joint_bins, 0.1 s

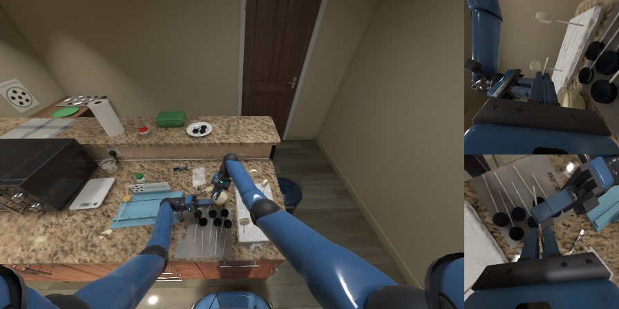R joints -20 45 43 31 -101 41, 557 82 1044, -38 40 -84, 36 90 26, 15. L joints 14 21 49 87 -102 -19, 521 99 1044, 3 -100 3, -2 -3 -100, 3. Torso joints 845. Base. Camera 113 -1 1776, 72 -2 -69, -2 -100 0

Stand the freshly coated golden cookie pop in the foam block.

128 128 128 128 128 128 16 128 128 128 128 128 128 16 128 128 128 128
